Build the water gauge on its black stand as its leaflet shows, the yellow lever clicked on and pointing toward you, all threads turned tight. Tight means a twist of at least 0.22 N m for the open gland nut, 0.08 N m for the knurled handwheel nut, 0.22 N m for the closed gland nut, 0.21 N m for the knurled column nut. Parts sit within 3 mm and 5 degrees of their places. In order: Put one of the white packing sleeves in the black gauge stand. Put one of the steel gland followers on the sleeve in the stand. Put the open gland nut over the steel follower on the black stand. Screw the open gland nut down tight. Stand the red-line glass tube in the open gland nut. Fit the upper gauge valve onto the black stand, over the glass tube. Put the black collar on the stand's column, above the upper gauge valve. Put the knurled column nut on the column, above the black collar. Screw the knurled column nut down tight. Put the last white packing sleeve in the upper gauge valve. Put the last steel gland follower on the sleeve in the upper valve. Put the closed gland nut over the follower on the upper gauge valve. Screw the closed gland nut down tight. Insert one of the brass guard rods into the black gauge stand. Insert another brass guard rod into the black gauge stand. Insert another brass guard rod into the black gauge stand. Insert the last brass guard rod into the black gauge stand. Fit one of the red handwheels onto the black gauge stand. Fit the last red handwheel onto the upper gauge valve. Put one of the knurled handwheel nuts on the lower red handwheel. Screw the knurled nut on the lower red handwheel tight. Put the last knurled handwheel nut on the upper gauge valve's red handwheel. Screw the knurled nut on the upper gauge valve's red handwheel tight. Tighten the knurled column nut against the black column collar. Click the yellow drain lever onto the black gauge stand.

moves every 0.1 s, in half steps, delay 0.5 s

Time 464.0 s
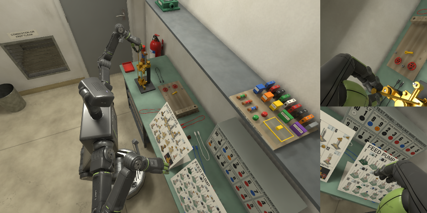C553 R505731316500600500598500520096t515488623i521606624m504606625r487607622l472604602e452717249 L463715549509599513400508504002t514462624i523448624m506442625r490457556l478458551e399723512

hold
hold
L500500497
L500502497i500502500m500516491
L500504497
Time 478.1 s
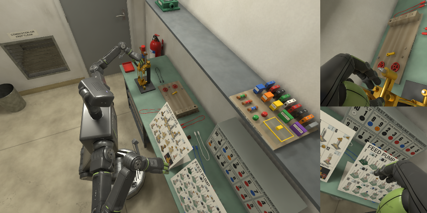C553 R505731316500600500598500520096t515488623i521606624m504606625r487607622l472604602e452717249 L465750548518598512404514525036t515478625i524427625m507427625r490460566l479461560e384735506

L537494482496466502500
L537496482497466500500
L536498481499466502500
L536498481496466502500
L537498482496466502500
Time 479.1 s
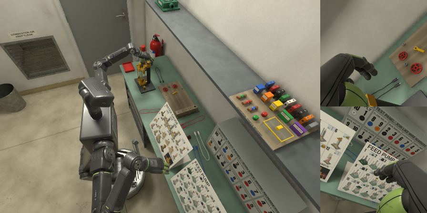C553 R505731316500600500598500520096t515488623i521606624m504606625r487607622l472604602e452717249 L485742539505599513407509463066t515494624i524413625m507413625r490460566l479461560e394727510

L498498499
hold
B501501500
B506507500
B516519499
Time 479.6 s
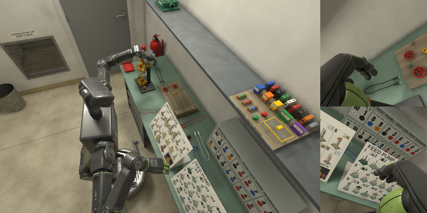C553 R505731316500600500598500520096t515488623i521606624m504606625r487607622l472604602e452717249 L490742536502599511415507448066t515494624i524413625m507413625r490460566l479461560e398726511

B525529498
B528533498
B525530499
B517519500
hold
hold
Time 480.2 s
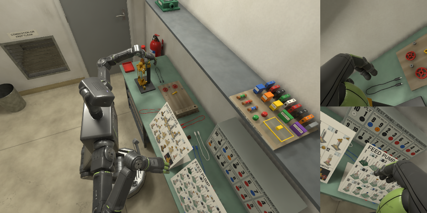C553 R507731319501600501598499520096t515488623i521606624m504606625r487607622l472604602e456716257 L493740539503599512415509448066t515494624i524413625m507413625r490460566l479461560e403726520

hold
hold
hold
hold
hold
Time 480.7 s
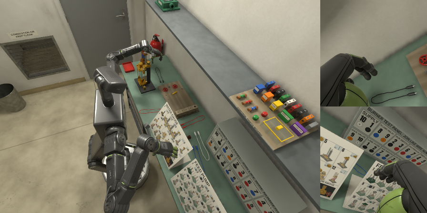C553 R517731336500600499598500519096t515488623i521606624m504606625r487607622l472604602e464720267 L502743555502599510415507448066t515494624i524413625m507413625r490460566l479461560e409726530

hold
hold
hold
L505516491500492500500
L515540489499482502500
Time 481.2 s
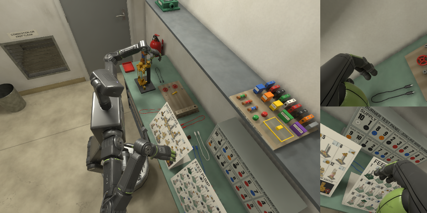C553 R515731333500600499598500519096t515488623i521606624m504606625r487607622l472604602e461717266 L501742554502599511415507448066t515494624i524413625m507413625r490460566l479461560e409726529

L525562487499476502500
L533578486497470500500
L536584483496468499500
L534584482497468500500
L533584481497466500500
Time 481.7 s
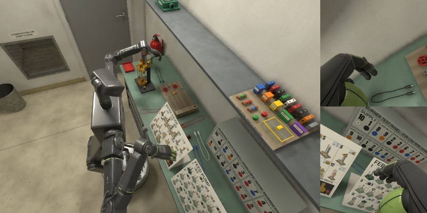C553 R515731333500600500598500519096t515488623i521606624m504606625r487607622l472604602e461717266 L502745552501599511417507445066t515494624i524413625m507413625r490460566l479461560e410725529

L533584483497466497500
L533584483497468497500
L533586483497468497500
L533584483497468497500e569510496
L533584483497466497500e574512490
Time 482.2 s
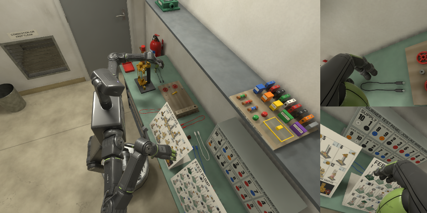C553 R515731333500600500598500519096t515488623i521606624m504606625r487607622l472604602e461717266 L511767548498600507436504423066t515494624i524413625m507413625r490460566l479461560e420725531

L533580483498466496500e576518486
L530580484498468499500
L525562487498476499500
L516542490500484497500
L507518495500492497500
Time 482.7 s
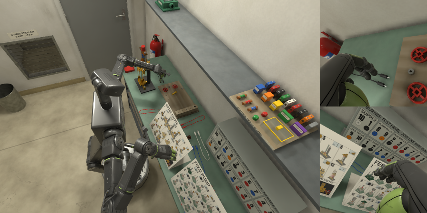C553 R515731333500600500598500519096t515488623i521606624m504606625r487607622l472604602e461717266 L521791544498600502463502407066t515494624i524413625m507413625r490460566l479461560e439728530

L500504497
hold
L497498500500500500500
hold
L502510501
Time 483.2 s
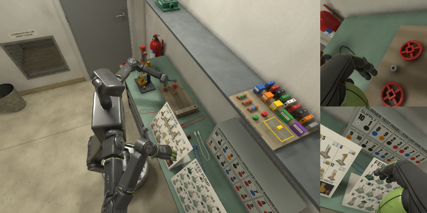C553 R516731333500600500598500519096t515488623i521606624m504606625r487607622l472604602e461717266 L528809540500600500485500401066t515494624i524413625m507413625r490460566l479461560e452734526

L503522503
L503536505500502500500
L503544505
L502538504
L500524503
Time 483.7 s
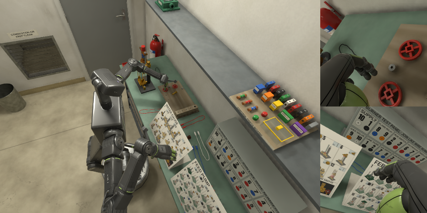C553 R515731333500600500598500519096t515488623i521606624m504606625r487607622l472604602e461717266 L528810540500600500485500401066t515494624i524413625m507413625r490460566l479461560e453734526

L498510499
hold
hold
hold
hold
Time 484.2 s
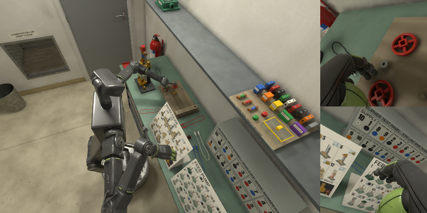C553 R515731333500600500598500519096t515488623i521606624m504606625r487607622l472604602e461717266 L529820541500600500484500401066t515494624i524413625m507413625r490460566l479461560e456738524

L499498502
hold
L497498500
hold
hold
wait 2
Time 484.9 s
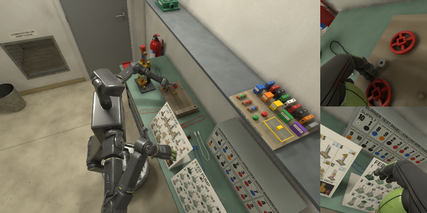C553 R515731333500600500598500519096t515488623i521606624m504606625r487607622l472604602e461717266 L529821542500600500485500401066t515494624i524413625m507413625r490460566l479461560e456739524

L499500502
hold
L498500499
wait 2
L498498499
Lt500494500i500505500m500505500
L498496499
Li500505500
Lt500495500i500505500m500505500
Lt500496500i500505500m500505500
Lt500496500i500505500m500505500
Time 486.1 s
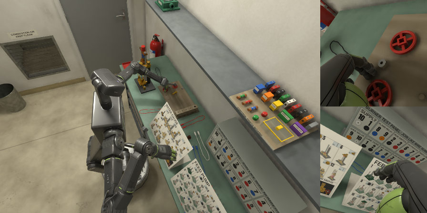C553 R515731333500600500598500519096t515488623i521606624m504606625r487607622l472604602e461717266 L529821542500600500485500401066t515494624i524413625m507413625r490460566l479461560e456739524

Lt500501500i500505500m500499500
Lt500494500i500502500m500502500
Lt501487499i499504500m499505499r500500497l500500497
Lt501480497i499506499m499508498l501500497
Lt501482497i499508499
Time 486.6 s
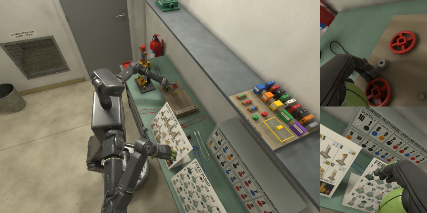C553 R515731333500600500598500519096t515488623i521606624m504606625r487607622l472604602e461717266 L529821542500600500484500401051t515487624i524421625m507421625r490460566l479461560e456739524

L498492499t501482497i499510498m500510498r500500497l501499498
L498486499l500500498
L497476500r500500497l500500498
L497468500r500500497l500500498
L498460499e496482505
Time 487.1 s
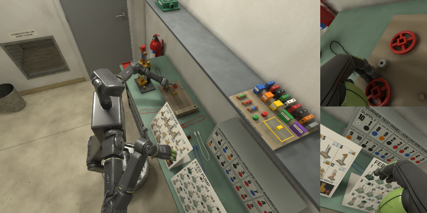C553 R515731333500600500598500519096t515488623i521606624m504606625r487607622l472604602e461717266 L529821542500600500485500401048t515485624i524422626m506421625r491460563l479461557e456739524

L498458499i499509499r499499497l500499498e496480505
L500470500
L498490499
Lr500499499l500499498
hold
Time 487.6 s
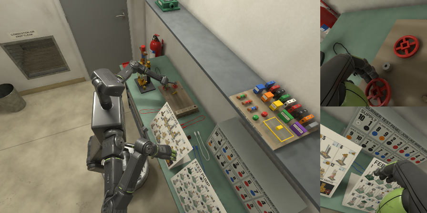C553 R515731333500600500598500519096t515488623i521606624m504606625r487607622l472604602e462717266 L529814542500600500484500401048t515485624i524423625m506422625r491460559l479460554e454736525

hold
Lr500499499
L494486500500502500500
L486464504500504500500
L477438509500506500500
L469416515500510500500
L463404516500512500500
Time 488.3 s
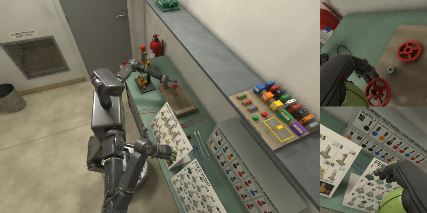C553 R515731333500600500598500519096t515488623i521606624m504606625r487607622l472604602e462717266 L529811542500600500484500401048t515485624i524422625m506422625r490458557l478459551e453734525

L463402516498512499500
L466402515497510500500
L466404515499510502500
L463402516500512500500
L463402516500512500500
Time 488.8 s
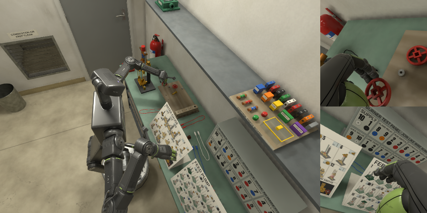C553 R515731333500600500598500519096t515488623i521606624m504606625r487607622l472604602e462717266 L523796544500600500478500402048t515485624i524422625m506422625r490458556l478459551e441728529

L463402516500512500500
L463404516499512502500
L455410519499514502500
L444420525500518500500
L430436532500522500500
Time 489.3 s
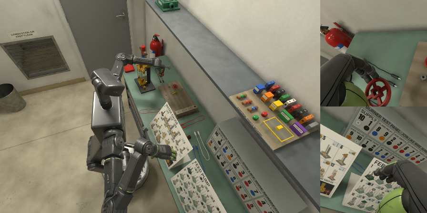C553 R515731333500600500598500519096t515488623i521606624m504606625r487607622l472604602e462717266 L514769549500600500468500405048t515485624i524422625m506422625r490458556l478459551e427724531

L418454537500526500500
Re500498500 L409472541498530499500e428528485
L405488542498532499500
L408496542500530500500
L407498544500530500500
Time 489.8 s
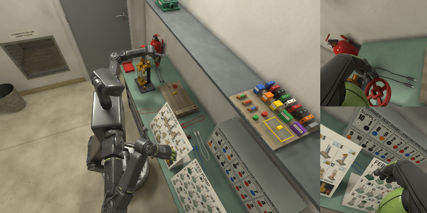C553 R515731333500600500598500519096t515488623i521606624m504606625r487607622l472604602e462717266 L501746555500600500454500411048t515485624i524422625m506422625r490458556l478459551e415724530

L408498542499532502500t500482497r500499500
L408498542500532500500
L408504542500530500500e473522485
L409516541502530501500e479522487
L422538536502528501500
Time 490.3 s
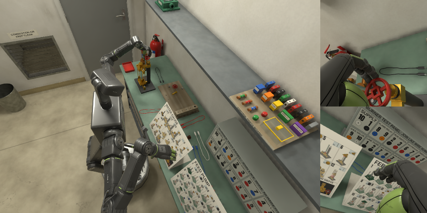C553 R515731333500600500598500519096t515488623i521606624m504606625r487607622l472604602e462717266 L476741567500600500432500427048t515485624i524422625m506422625r490458556l478459551e396731525

L437562527500520500500
L460582516500514500500
L483596507
L497600500502502501500e478536476
L500602497e484534481
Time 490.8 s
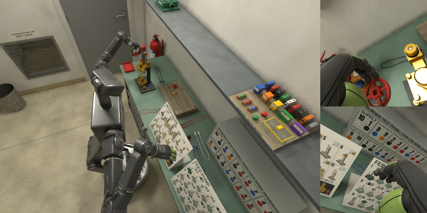C553 R515731333500600500598500519096t515488623i521606624m504606625r487607622l472604602e461717266 L451744580500600500414500449048t514485624i524422625m506421625r490457556l478459551e388737521

L510598495e489532482
L522596490e495528488
L540586481e501524493
L559574472e507518498
L563554470e511514502
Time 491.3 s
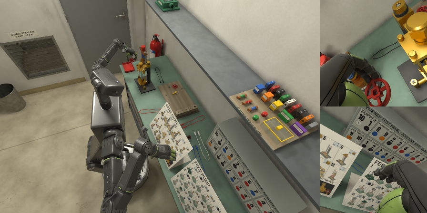C553 R515731333500600500598500519096t515488623i521606624m504606625r487607622l472604602e462717266 L443769583500600500410500457048t514485624i524423625m506421625r490457556l478459551e382745515

L552538476e512506505
L531520485
L512506495
hold
hold
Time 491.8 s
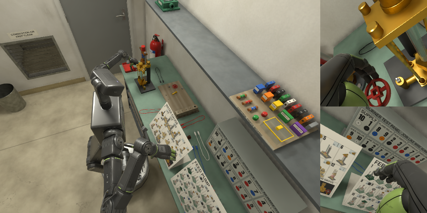C553 R515731333500600500598500519096t515488623i521606624m504606625r487607622l472604602e462717266 L453793579500600500410500457048t514485624i524423625m506421625r490457556l478459551e383750514

hold
L503504497t502482497
L503510497
L503512497500498500500
L503510497
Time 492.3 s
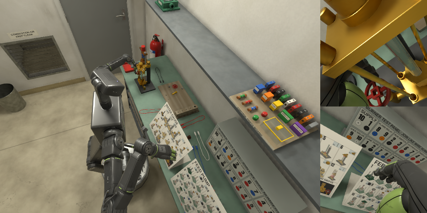C553 R515731333500600500598500519096t515488623i521606624m504606625r487607622l472604602e462717266 L459797577500600500410500457048t514485624i524423625m506421625r490457556l478459551e384750514

L503504497
hold
hold
hold
hold
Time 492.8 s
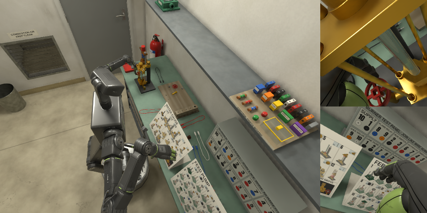C553 R515731333500600500598500519096t515488623i521606624m504606625r487607622l472604602e462717266 L459800576500600500410500456048t515485624i524422625m506422625r490457556l478459551e384751514

L501498498
L503498497
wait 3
L502502501
L502506501
L500508500
L500508500
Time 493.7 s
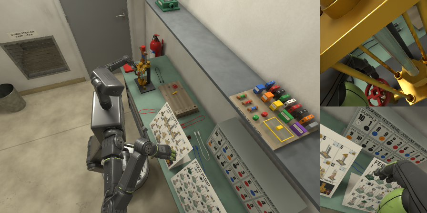C553 R515731333500600500598500519096t515488623i521606624m504606625r487607622l472604602e462717266 L459800576500600500410500456048t515485624i524422625m506422625r490457556l478459551e384751514

hold
hold
hold
L500502497
L500508497
L501510498500502500500
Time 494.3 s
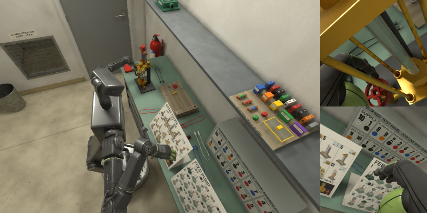C553 R515731333500600500598500519096t515488623i521606624m504606625r487607622l472604602e462717266 L459802576500600500410500456048t515485624i524422625m506422625r490457556l478459551e384751514

L501506498
L501504498
hold
hold
hold
L501502498
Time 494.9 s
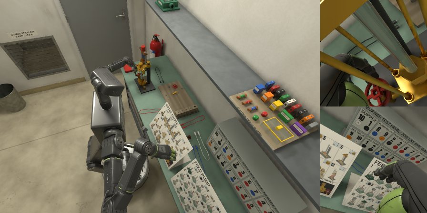C553 R515731333500600500598500519096t515488623i521606624m504606625r487607622l472604602e462717266 L459804576500600500410500457048t515486624i524423625m506422625r490457556l478459551e384752514

L501506498
L501508498
L501506498
L503502500
hold
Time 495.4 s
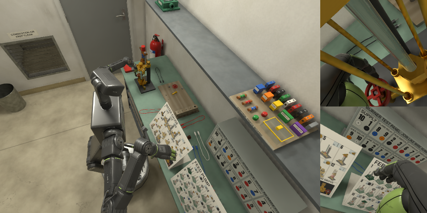C553 R515731333500600500598500519096t515488623i521606624m504606625r487607622l472604602e462717266 L459805576500600500410500457048t515486624i524423625m506422625r490457556l478459551e384752514

hold
hold
hold
L500498500t501486498i499507499m501506499
Lt500495500i500502500m500502500
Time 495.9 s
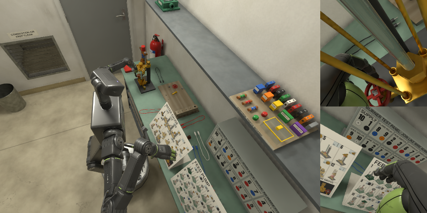C553 R515731333500600500598500519096t515488623i521606624m504606625r487607622l472604602e462717266 L459807576500600500410500457048t515486624i524423625m506422625r490457556l478459551e385752514

Lt500501500i500499500m500499500
Lt500503500i500497500m499497500
Lt500505500i500495500m500495500
Lt500507500i500491500m500492500r500501502l500500503
Lt500504500i500493500m500494500r500502506l500501503
Li500496500r500501504l501502506
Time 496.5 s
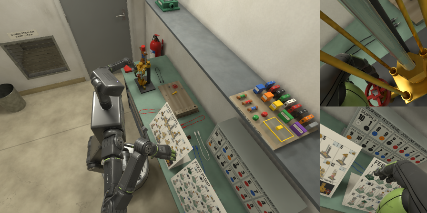C553 R515731333500600500598500519096t515488623i521606624m504606625r487607622l472604602e462717266 L459806576500600500410500457050t515487624i524423625m506422625r490457556l478459551e385752514

L501496498t500499500r500501503l500501503
L501488498r500502503
L501478498r500502504l500500502
L501468498
L501464498e497496500
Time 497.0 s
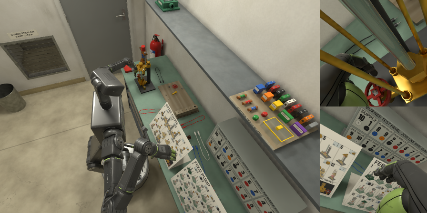C553 R515731333500600500598500519096t515488623i521606624m504606625r487607622l472604602e462717266 L459807576500600500410500457065t515494624i524414625m506414625r490459561l478460554e385752514

L501466498r500499501l500500502e499496502
L501476498r500499501e500498500
L501486498
Ll501501501
hold
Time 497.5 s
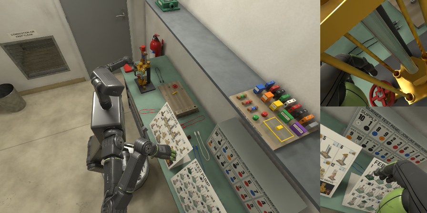C553 R515731333500600500598500519096t515488623i521606624m504606625r487607622l472604602e462717266 L460801576500600500410500457064t515493624i524414625m506413625r490461565l478460558e384751514

hold
Le496490502
L500498500e493474505
Le493464508
L500496500e493462508
Le493464505
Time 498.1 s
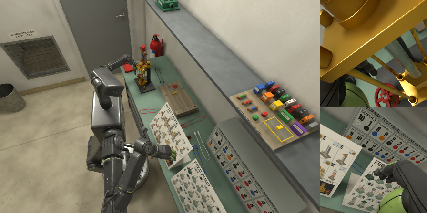C553 R515731333500600500598500519096t515488623i521606624m504606625r487607622l472604602e462717266 L460797576500600500410500457064t515493624i524414625m506413625r490460566l479461560e384750515

Le498460509
hold
Le499486502
hold
hold
